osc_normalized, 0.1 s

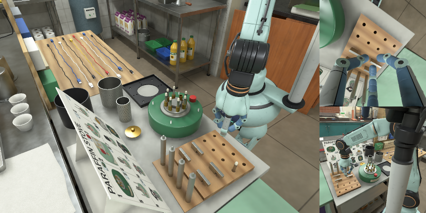R 357 211 150, -1 -1 -100, 1 100 -1, 21, tips 0 -19 147, 16 9 147, -16 9 147. Base. Camera 789 478 627, -43 -64 -64, -83 56 0

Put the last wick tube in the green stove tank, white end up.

[0.019, 0.136, -0.067, -0.007, -0.006, -0.139, 0.69, 0.000, 0.000, 0.000, 0.000, 0.000, 0.000, 0.000, 0.000, 0.000, 0.000, 0.000, 0.000]
